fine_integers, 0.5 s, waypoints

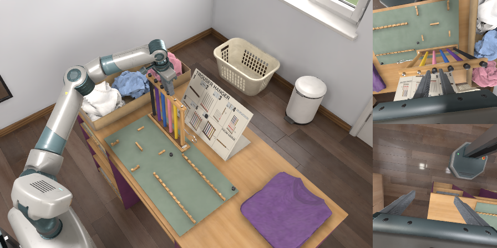R 332 -505 312, 0 0 -100, 0 100 0, 128. L 751 349 347, 17 -1 -99, 0 100 -1, 28. Base. Camera 143 -552 1442, 39 49 -78, 79 -62 0
33211,-50540,31213,-3,-31393,-35,12800,75140,34881,34652,10,29710,-87,2773,0,0,0

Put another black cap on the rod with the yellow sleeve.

33195,-50580,31201,-2,-31395,-19,12800,71604,33572,35855,10,29494,-14,2773,0,-4,-4
